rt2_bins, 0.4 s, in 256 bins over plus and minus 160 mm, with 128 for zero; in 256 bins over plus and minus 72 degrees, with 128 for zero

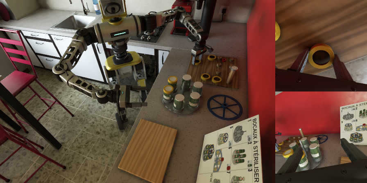R 573 10 1109, 27 96 -10, 96 -27 0, 95. L 208 537 915, 0 0 -100, 27 -96 0, 57. Base. Camera 1106 -112 1725, -68 12 -73, 27 96 -10

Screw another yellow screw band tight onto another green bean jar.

0 128 128 128 128 128 128 34 160 99 162 128 128 165 152 128 128 128
